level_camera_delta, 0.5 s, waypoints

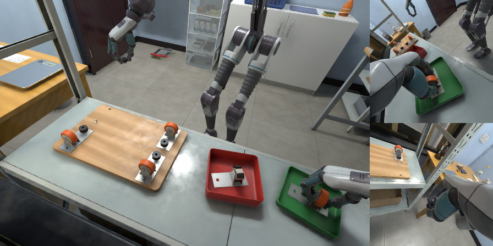R -253 408 844, 0 100 0, -87 0 -50, 18, tips 22 39 153, 33 78 154, 9 76 154. L 424 506 246, -1 100 0, 81 1 -59, 23, tips 22 -36 153, 33 -80 154, 10 -80 154. Base. Camera 1253, 5 69 72, 100 -7 0

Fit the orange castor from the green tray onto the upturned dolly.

R500499500500499500486t500507499i499497499m500496498 L500474500500500500486t505459481i498523492m498521490 B500500500
